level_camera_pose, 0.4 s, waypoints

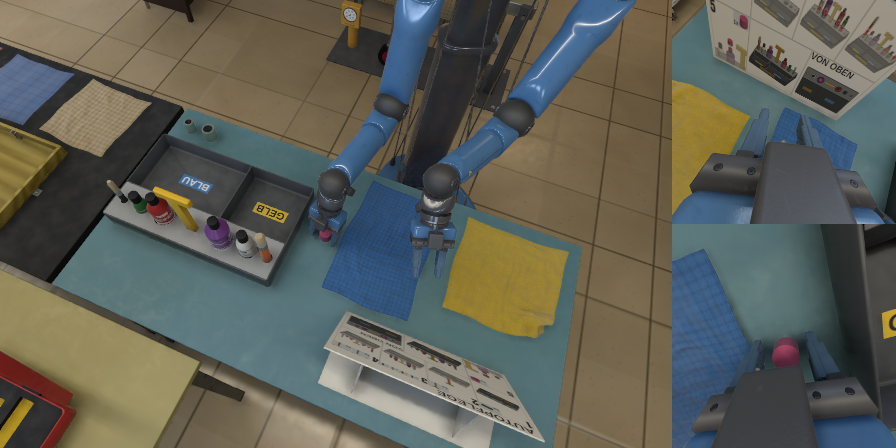R -12 1073 508, -10 98 -18, -86 0 51, 59. L 235 904 338, -4 75 -67, -100 0 7, 41. Base. Camera 1911, 2 89 45, 100 -2 0
R497768377490598482414500551059 L559726334496575433400500507041 B500500500

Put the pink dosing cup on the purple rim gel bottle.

R497768377490598482414500551049
